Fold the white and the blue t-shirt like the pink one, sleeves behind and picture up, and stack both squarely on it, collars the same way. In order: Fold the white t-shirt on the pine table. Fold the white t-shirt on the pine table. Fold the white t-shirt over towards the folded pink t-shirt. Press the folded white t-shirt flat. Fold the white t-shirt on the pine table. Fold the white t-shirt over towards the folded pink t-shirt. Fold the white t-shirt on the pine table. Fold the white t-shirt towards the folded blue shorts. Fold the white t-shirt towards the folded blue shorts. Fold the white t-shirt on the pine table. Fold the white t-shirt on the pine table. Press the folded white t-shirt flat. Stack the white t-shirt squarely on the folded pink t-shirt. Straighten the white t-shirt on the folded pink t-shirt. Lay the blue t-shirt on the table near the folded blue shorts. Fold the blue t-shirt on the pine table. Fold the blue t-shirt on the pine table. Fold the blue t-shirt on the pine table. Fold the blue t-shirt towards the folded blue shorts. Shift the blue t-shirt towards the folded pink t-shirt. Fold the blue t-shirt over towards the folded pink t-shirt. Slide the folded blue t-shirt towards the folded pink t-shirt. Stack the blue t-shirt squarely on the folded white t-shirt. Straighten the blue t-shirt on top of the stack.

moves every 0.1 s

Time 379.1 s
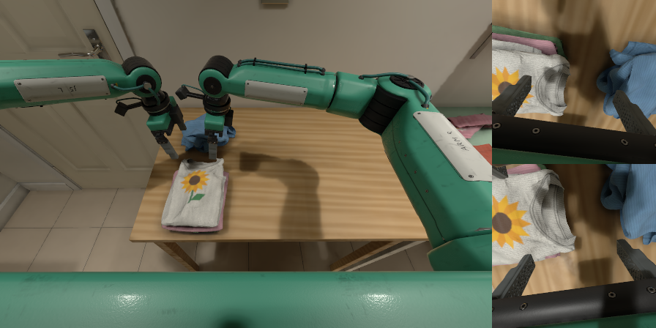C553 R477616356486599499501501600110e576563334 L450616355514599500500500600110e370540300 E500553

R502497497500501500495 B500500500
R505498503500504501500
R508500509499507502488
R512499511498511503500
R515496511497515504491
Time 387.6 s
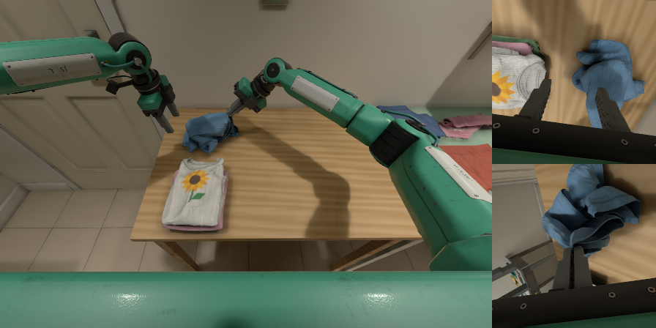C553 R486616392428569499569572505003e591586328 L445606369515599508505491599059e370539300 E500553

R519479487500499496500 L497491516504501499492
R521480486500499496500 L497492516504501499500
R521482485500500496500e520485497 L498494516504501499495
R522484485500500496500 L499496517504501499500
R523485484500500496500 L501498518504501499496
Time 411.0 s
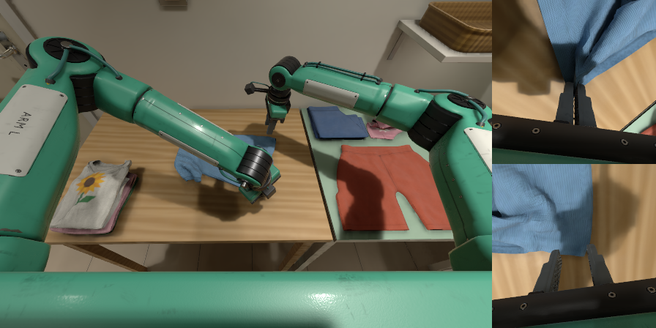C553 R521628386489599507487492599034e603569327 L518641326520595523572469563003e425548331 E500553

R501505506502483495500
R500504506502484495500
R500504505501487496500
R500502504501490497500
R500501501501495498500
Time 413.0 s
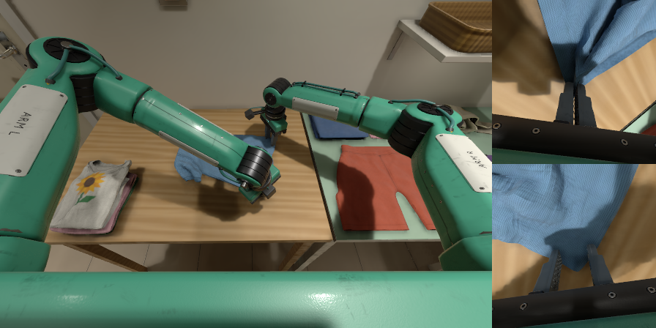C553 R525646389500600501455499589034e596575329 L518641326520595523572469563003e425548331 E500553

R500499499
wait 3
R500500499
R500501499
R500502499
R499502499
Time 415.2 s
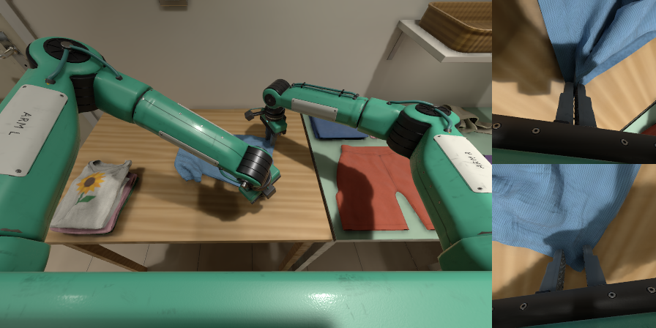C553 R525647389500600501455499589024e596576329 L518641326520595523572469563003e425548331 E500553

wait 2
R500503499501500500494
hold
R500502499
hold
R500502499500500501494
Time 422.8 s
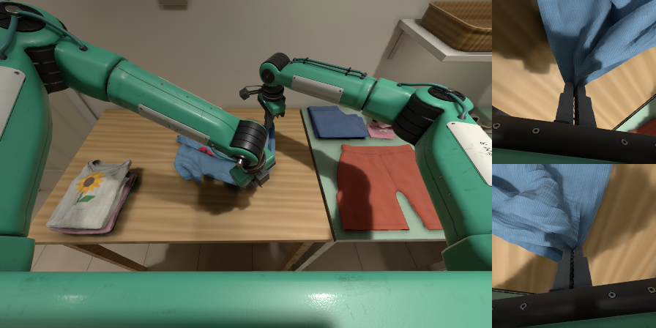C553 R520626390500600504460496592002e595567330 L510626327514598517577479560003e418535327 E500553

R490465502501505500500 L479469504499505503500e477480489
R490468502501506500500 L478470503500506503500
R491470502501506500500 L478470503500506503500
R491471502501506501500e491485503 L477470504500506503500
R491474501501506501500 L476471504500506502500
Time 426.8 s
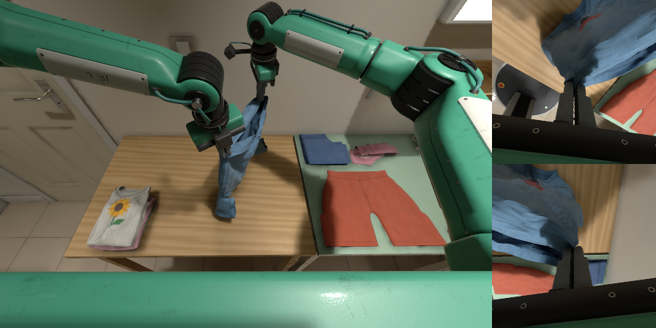C553 R512600392500600507478493597002e588553333 L490600331510599514588485546003e395520314 E500553

R500490499e497491501 L500490499
Re498497501 Le501497501
hold
hold
hold
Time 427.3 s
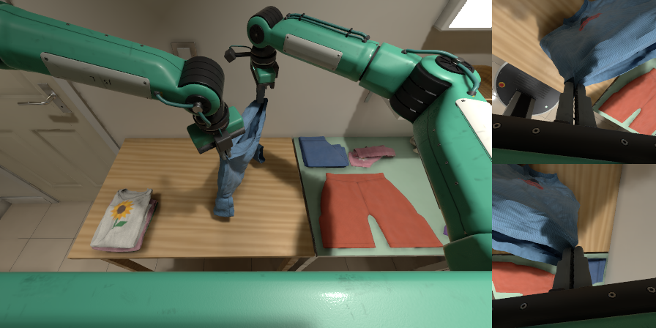C553 R512602392500600507478493597002e588554333 L490601331510599514588485546003e396521314 E500553

R501498498
hold
hold
hold
R500493499500502500500 L496493500500502501500
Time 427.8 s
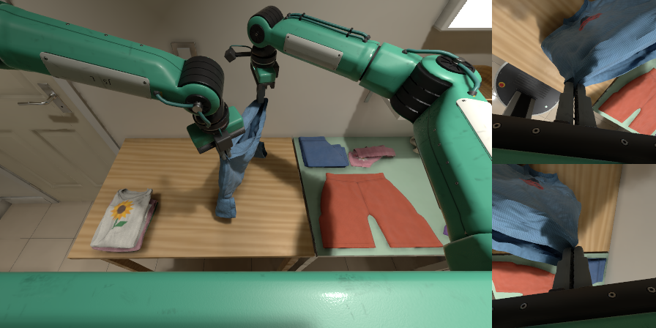C553 R512602392500600507478493597002e588554333 L490601331510599514588485546003e396521314 E500553

R501486498501504501500 L491487501500504502500
R501478497502506501500 L486479502501506502500
R502473497502508501500 L482474504501508503500
R502471496502510501500 L479472505501510504500
R502471496502511501500 L479472506500510504500
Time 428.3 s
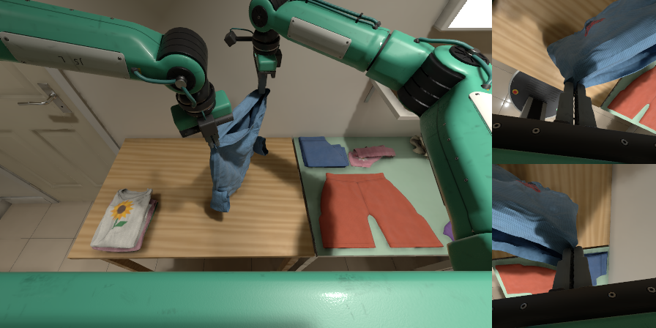C553 R513591392499599510490490599002e589549332 L482591333507599514593488534003e388517308 E500553

R502472495502511501500 L479473507500511504500
R502473494501512501500e500485498 L479474509501512504500
R502474492501514502500 L479475511501513504500
R502476491502515502500 L478476511501515504500
R502479490502515502500 L479479512501516504500e489499490
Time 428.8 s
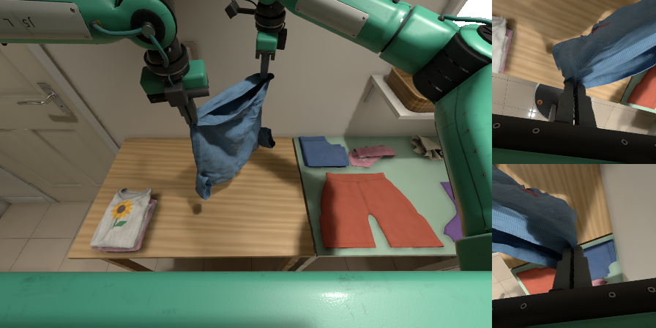C553 R514577389499599513514487598002e591542331 L470577339504599514599495512003e380516300 E500553

R502482489501516502500 L480483513501516504500e491500492
R502484487501517502500 L482485515501516504500e493502495
R503486485501517502500 L483486515501517504500e494503497
R502487483501516503500 L484487515501517504500
R502488482500516503500 L485488516501516504500
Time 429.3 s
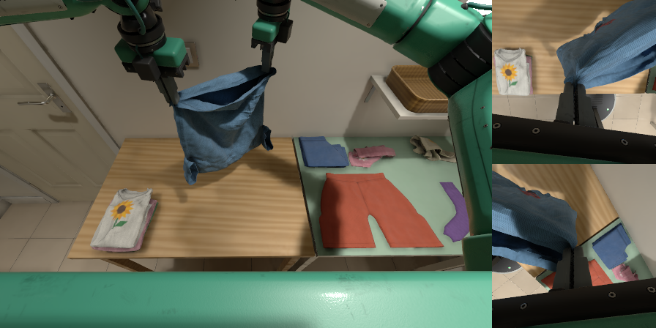C553 R515570382499599516543486589002e595538329 L460570347501599514598501481003e376517297 E500553

R502489481500516503500 L486490516501516504500
R502491480501517502500 L487491516501517504500
R502493479500517502500 L488492517501517503500
R502493479500516503500 L489493517501517503500
R502494479500516503500 L490495517502516503500
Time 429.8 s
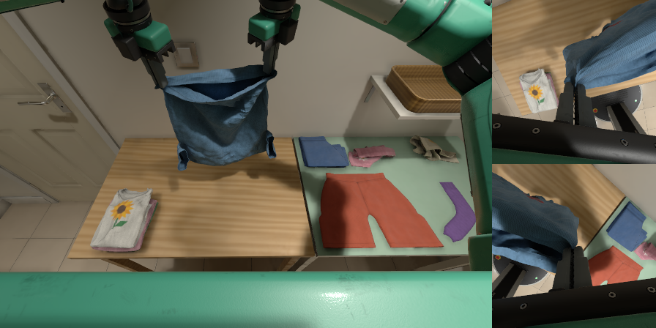C553 R515565372499599517569488572002e599537328 L453565356500599515588507453003e375519297 E500553

R502496478500516503500 L491496516502516503500
R501497481500513502500e505496497 L493497513501513503500
R501498486500510501500 L495498509501510502500
L498499504
L500499501
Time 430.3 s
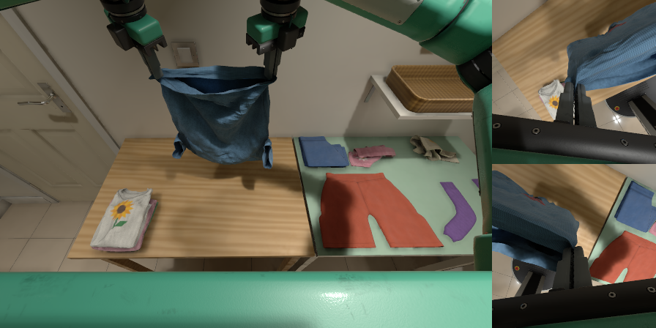C553 R516564365500598518582490556002e602535326 L449564363500598517576512436003e375520298 E500553

hold
hold
R501499498
hold
R502499497 L501498498
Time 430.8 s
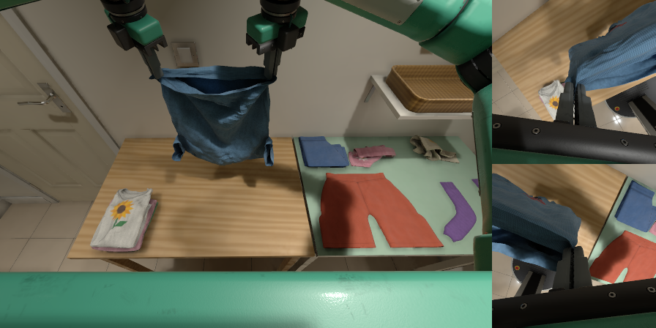C553 R516564365500598517582490556002e602535326 L449564363500598517576512436003e375520298 E500553

L501498498
R502499498500501501500
hold
R501499499500500500500
hold
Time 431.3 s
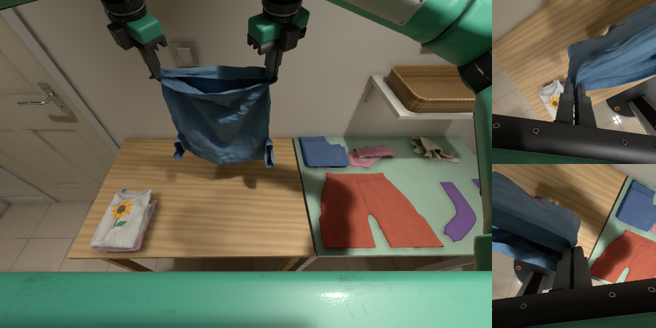C553 R516564364499599517583491556002e602535326 L449564363500598517576512436003e375520298 E500553

hold
hold
R501499498
hold
hold
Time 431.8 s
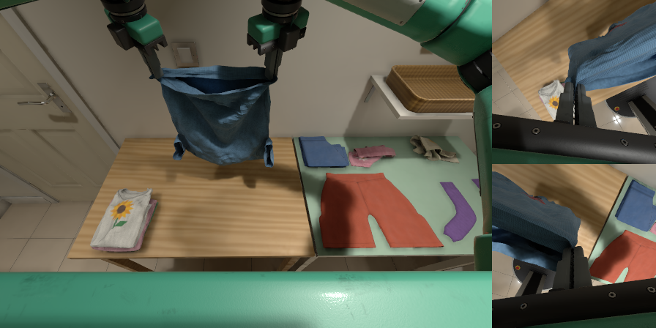C553 R516564364499599517583491556002e602535326 L449564363500598517576512436003e375520298 E500553

hold
hold
hold
hold
hold
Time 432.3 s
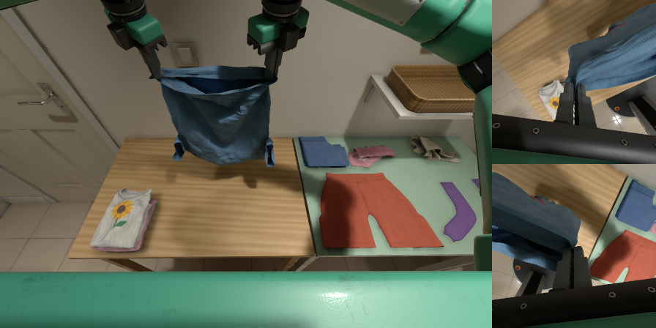C553 R516564364499599517583491556002e602535326 L449564363500598517576512436003e375520298 E500553

hold
hold
hold
hold
hold
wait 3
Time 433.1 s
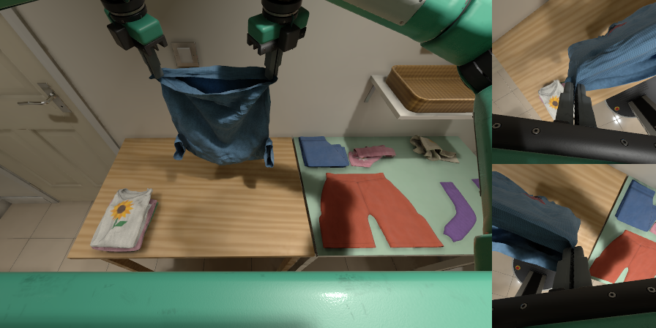C553 R516564364499599517583491556002e602535326 L449564363500598517576512436003e375520298 E500553

hold
hold
hold
hold
R498499495500503501500 L499499502500503501500
R495499490500506502500 L496499507500507502500
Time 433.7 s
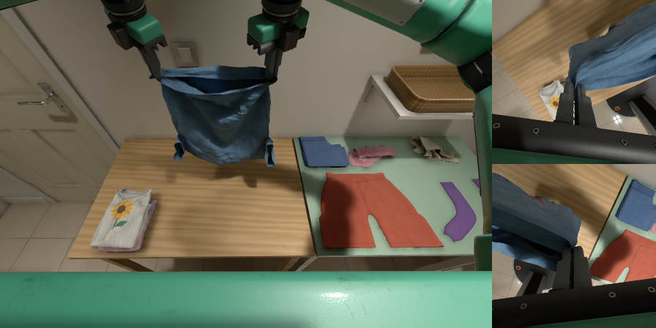C553 R516564364499599517584491554002e602535326 L449564363499598517575512435003e375520298 E500553

R492499485499510503500 L493499513501510502500e503501503
R489500481498513504500 L491499516502513502500e503501503
R486499480498514505500 L491499517502514503500
R485499480498514505500 L491499517501514503500
R485500481498513504500 L492499517501514503500
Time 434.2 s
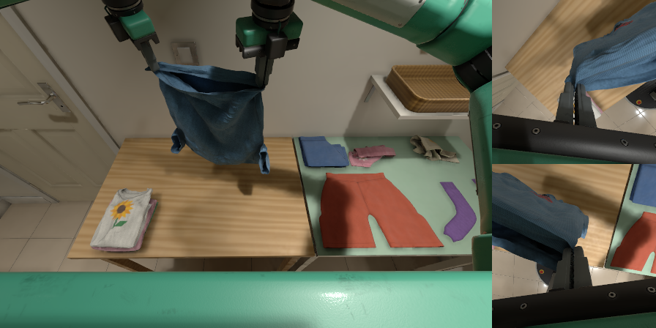C553 R509564355495599515594499535002e600535327 L444564372499598519558516420003e376521299 E500553

R485500482498513504500 L492499516502514503500
R484499482498514504500 L493499515502514503500
R483499482498514504500 L493499514502514503500
R482499483498514505500 L494499513502514504500
R481499484497514505500 L495499513502514504500
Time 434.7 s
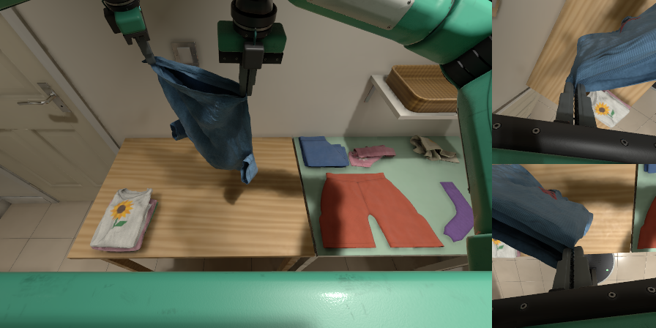C553 R500564346491599513599507510002e595534329 L440564380499598522535521408003e377523301 E500553

R482499486497514504500 L497498512501514503500
R481499487497513504500 L498499511501514503500
R480499487497513505500 L498499510502514504500
R480499487496514505500e486497503 L499499509502514504500
R480499488496514504500 L501498508502513504500
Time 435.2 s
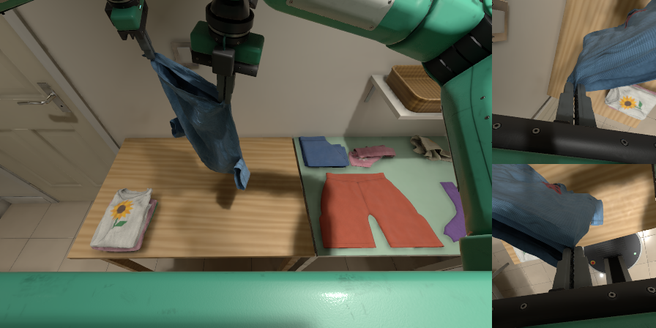C553 R489564339486599510598515484002e588533330 L438564387499597524509524403003e378525303 E500553

R478499489496513504500 L501498508501513504500
R477499489496513504500 L501499508501514504500
R476499490496513504500 L501499508501514504500
R476499490496514504500 L501499507502513505500
R475499490496514504500 L501498507502513505500
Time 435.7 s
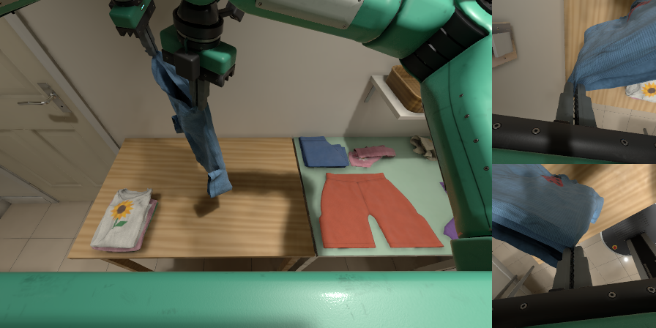C553 R476565334482598507589520459002e578532331 L438564392498596526483526405003e381525305 E500553

R474499490496513504500 L502499506501513505500
R473499491495513504500 L502499506501513505500
R472499492495513504500 L502499506501514506500
R471499492495513504500 L503498505501514506500e508497505
R470499492495513504500 L504498504501513506500
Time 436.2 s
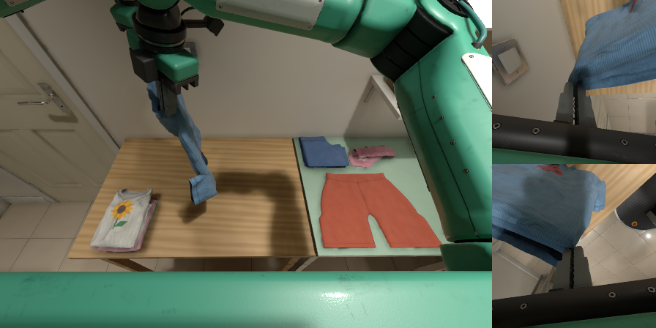C553 R461565330476597503575520437002e565532332 L439565395495596528457524413003e383525307 E500553

R469498492494513504500 L504498503501513506500
R469498493494513504500e475499498 L503499503501513506500
R469499495495513504500 L503499503501512505500
R475499496496511503500 L504498502500510505500
R482499496496507503500 L504498500500508504500
